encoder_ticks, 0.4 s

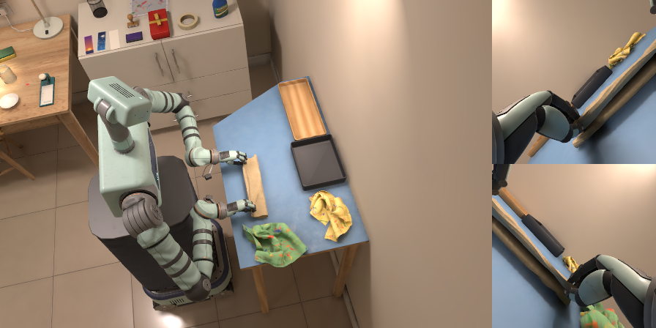R joints 25 45 -70 130 -8 -100 117, 388 -131 34, 56 0 -83, 83 -1 56, 0, tips 13 35 102, 18 47 104, 3 48 104. L joints 31 37 -73 125 -3 -105 119, 400 88 35, 56 0 -83, -83 1 -56, 0, tips 13 -35 103, 18 -46 104, 4 -47 104. Torso joints 283. Base. Camera 356 -901 1616, 3 53 -85, 98 -20 -9
2330,2557,1250,3525,1961,912,3384,0,13,35,102,18,47,104,3,48,104,2401,2474,1212,3470,2010,853,3400,0,13,-35,103,18,-46,104,4,-47,104,283,0,0,2048

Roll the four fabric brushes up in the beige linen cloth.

2328,2556,1247,3522,1956,913,3385,0,13,37,102,18,45,103,3,48,104,2399,2473,1210,3469,2008,853,3400,0,13,-39,101,18,-43,103,4,-47,104,283,0,0,2048
